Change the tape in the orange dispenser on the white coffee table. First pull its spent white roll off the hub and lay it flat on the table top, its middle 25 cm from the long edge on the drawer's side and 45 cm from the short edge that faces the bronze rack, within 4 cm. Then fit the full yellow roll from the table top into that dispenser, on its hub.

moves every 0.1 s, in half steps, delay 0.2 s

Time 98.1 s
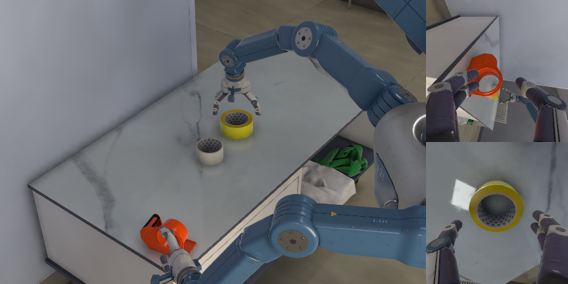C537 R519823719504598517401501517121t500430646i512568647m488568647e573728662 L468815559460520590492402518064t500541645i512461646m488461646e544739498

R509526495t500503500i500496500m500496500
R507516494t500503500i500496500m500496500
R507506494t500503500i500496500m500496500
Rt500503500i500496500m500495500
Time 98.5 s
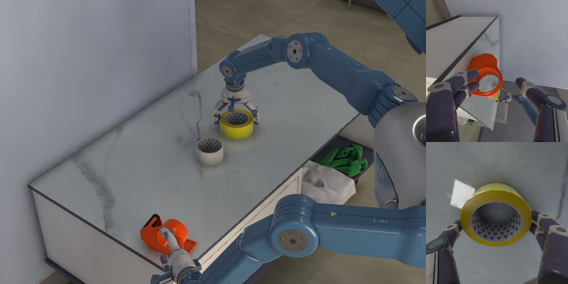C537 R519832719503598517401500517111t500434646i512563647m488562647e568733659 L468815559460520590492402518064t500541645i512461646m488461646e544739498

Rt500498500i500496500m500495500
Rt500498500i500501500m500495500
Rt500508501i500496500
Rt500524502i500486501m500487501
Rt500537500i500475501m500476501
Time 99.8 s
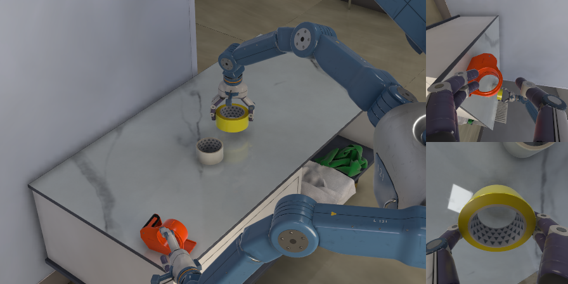C537 R514823713497599511401495515100t500441646i512559647m488557647e574726662 L469815559460520590492402518064t500541645i512461646m488461646e544739498

R457464396466490527500
R461468395466492527500
R462470392466492527500
R468476391465490529500
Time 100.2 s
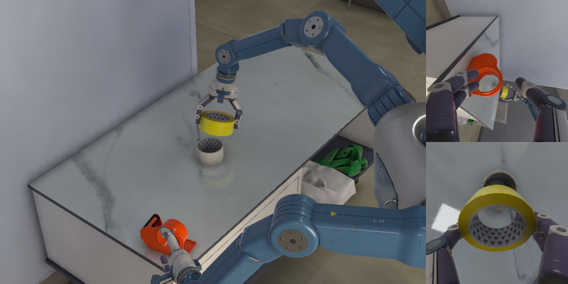C537 R501815693480597488402481511100t500441646i512559647m488557647e580722664 L469815559460520590492402518064t500541645i512461646m488461646e544739498

R471482388465490529500
R472488385465492529500
R477492388465492529500
R482498389465492529500
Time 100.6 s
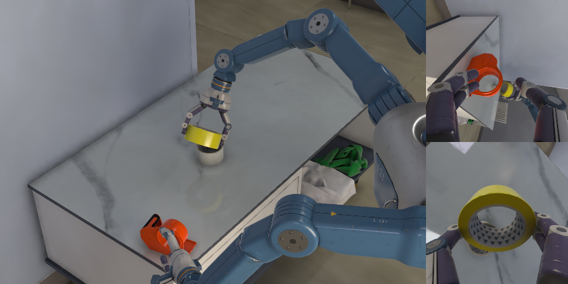C537 R491811669463585462407464510100t500441646i512559647m488557647e582721665 L469815559460520590492402518064t500541645i512461646m488461646e544739498

R482502391465492529500 L505498503
R485510392467492529500 L503506512
R486516389467492529500 L502514520500498500500
R489522391468492526500 L500518523
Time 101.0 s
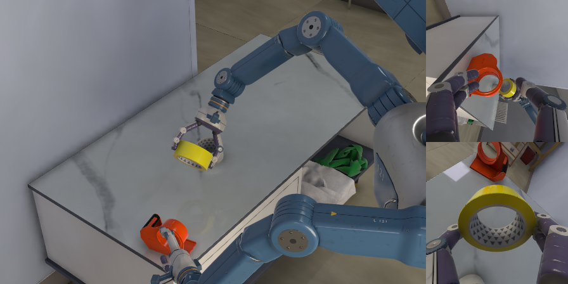C537 R484811644451564440415450515100t500441645i512559647m488557647e576722662 L468815559460520590492402518064t500541645i512461646m488461646e544739498

R492526388468492526500 L501520525500498500500
R496532388469494528500 L501520525
R499534396470494526500 L503518524499498498500
R501534412477494519500 L504516522
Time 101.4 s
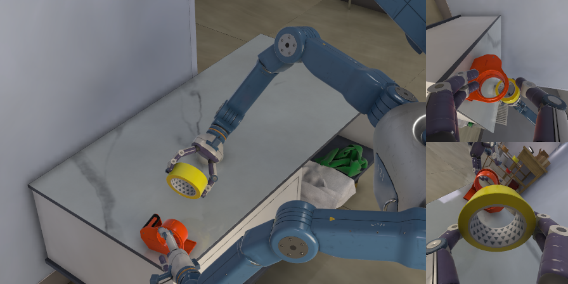C537 R480815619446537424425439523100t500441645i512559647m488557647e559725651 L467820564459520589491402518064t500541645i512461646m488461646e545745499

R502532429484496515500 L506512519500498500500
R497526449 L507504510
R495520468497500503500
R498510486 L510492499
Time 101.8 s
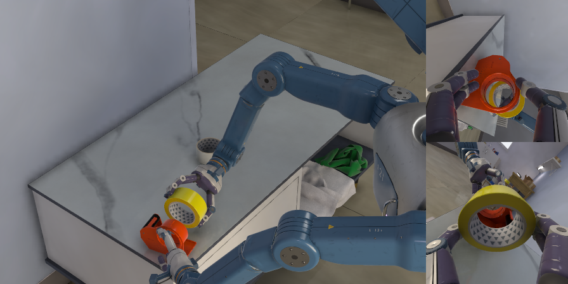C537 R479821600446515417433433532100t500441645i512559647m488557647e544738635 L466825569458521588490402519064t500541645i512461646m488461646e547753501

R501502496
hold
hold
R504496501
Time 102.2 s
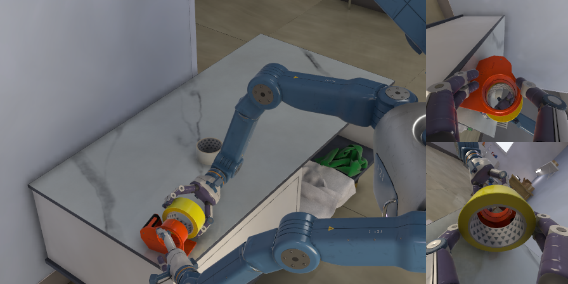C537 R478824595446513417434432533100t500441645i512559647m488557647e542742631 L465825569458521588490402518064t500541645i512461646m488461646e547754501

hold
R501498496500502500500 L513492502
R495500483498504499500 L516492506
R493502475 L517492508
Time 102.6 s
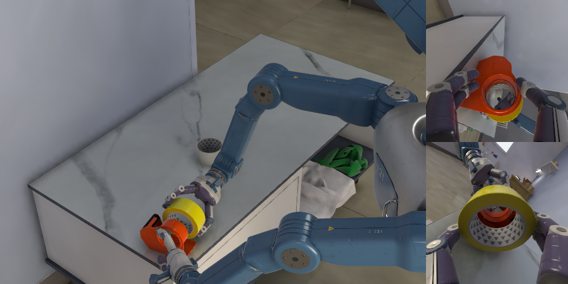C537 R478824595446513417434433533100t500441645i512559647m488557647e542742631 L465825569458521588490402518064t500541645i512461646m488461646e547754501

R493500475498502501500 L515492510
R494498479 L515492508
R494496481
R494496481
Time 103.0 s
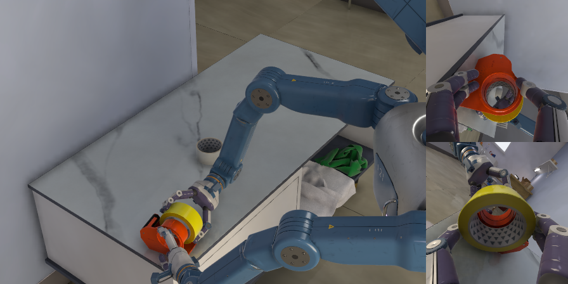C537 R476825591444512418434433535100t500441645i512559647m488557647e540743627 L466825571458521588490402518064t500541645i512461646m488461646e547753502

R492498481
R492498479
R491498478
R491498478
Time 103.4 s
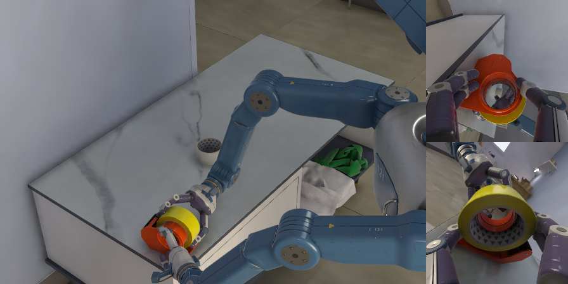C537 R474825587444511418435433536100t500441645i512559647m488557647e539743624 L466825571457521588490402518063t500541645i512461646m488460646e547753502

R494498481
R496498487
Lm500500501
hold
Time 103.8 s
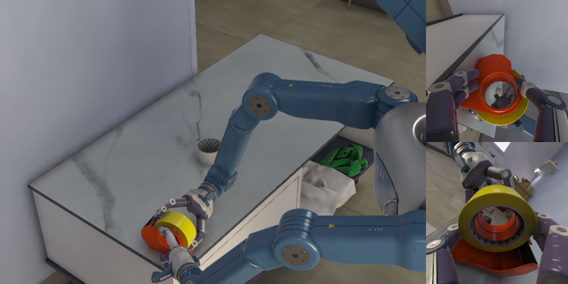C537 R472825582444511418435433535100t500441645i512559647m488557647e537743620 L466825571458521588490402519064t500541645i512461646m488460646e547753502

R504498501 Lm500500501
R506498505
R507498508
R507498508
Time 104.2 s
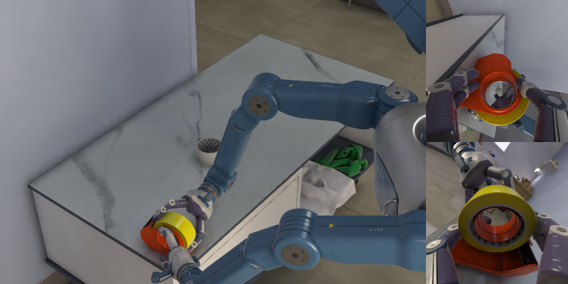C537 R472825582444511418434433535100t500441645i512559647m488557647e537742620 L466825571458521588490402519064t500541645i512461646m488460647e547752502

hold
hold
Lm500500499
hold
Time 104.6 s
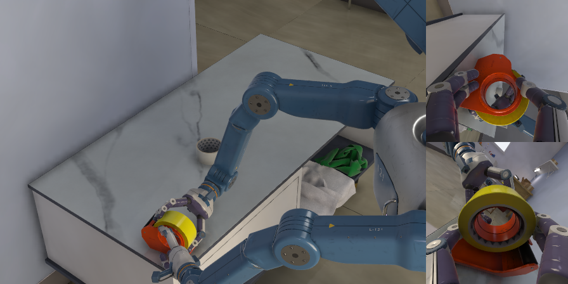C537 R472825583444512418434433535100t500441645i512559647m488557647e537742621 L467825571458521588490402519064t500541645i512461646m488460647e547753502

R507498510500502500500 L508490491
R513498523500504500500 L506486477
R519498536500508500500 L507480469
R522498546500510500500 L509474466
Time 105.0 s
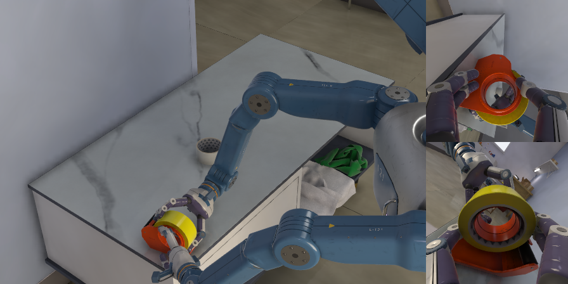C537 R473825584444512418434433536100t500441645i512559647m488557647e538742622 L466825571458521588490402518064t500541645i512461646m488460646e547752502

R522498548500510500500 L509466466
R524498545500510500500 L512464469
R524498547500510500500 L512464471
R522498548500510500500 L510464472
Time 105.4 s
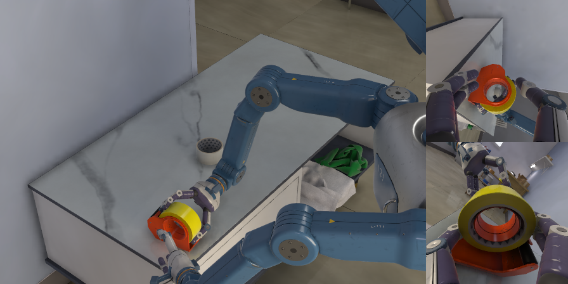C537 R476825592439512422437433540100t500441645i512559647m488557647e540741628 L466820563457521588490402518064t500541645i512461646m488460646e545745499

R522496548501510502500 L509466472
R522496546500510500500 L508470477
R520496540500508500500 L508478485500500500500
R515498531500506500500
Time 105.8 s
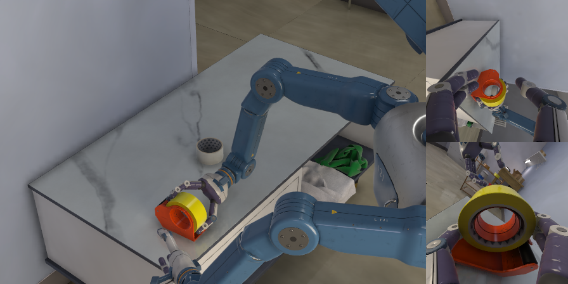C537 R480825602433512427440433544100t500441645i512559647m488557647e545740636 L468814557457521588490402518064t500541645i512461646m488460646e544736497

R512498519
hold
R503496503
hold
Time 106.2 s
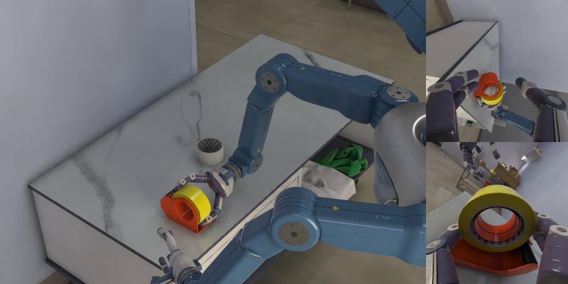C537 R483825609430512430442433547100t500441645i512559647m488557647e548740640 L468811555457521588490402519064t500541645i512461646m488460646e544733497

hold
hold
hold
R503496503
